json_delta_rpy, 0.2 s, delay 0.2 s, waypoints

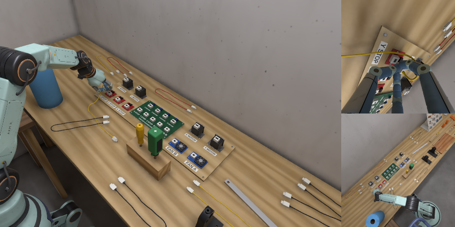R 569 253 917, 48 2 -88, 88 0 48, 3, tips 0 -2 143, 13 3 145, -13 4 145. Base. Camera 64 -654 1679, 55 48 -69, 69 -73 4

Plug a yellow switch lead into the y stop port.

{"arm": {"position": {"x": 0.0, "y": 0.0, "z": -2.0}, "rotation": {"roll": 0.0, "pitch": -0.2, "yaw": 0.2}, "grip": 0.01, "thumb": {"thumb_x": 0.0, "thumb_y": 11.1, "thumb_z": -7.3}, "index": {"index_x": -21.1, "index_y": -8.0, "index_z": -13.0}, "middle": {"middle_x": 21.1, "middle_y": -8.0, "middle_z": -13.0}}, "base": {"forward": -0.3, "left": 0.2, "turn_left": 0.0}}
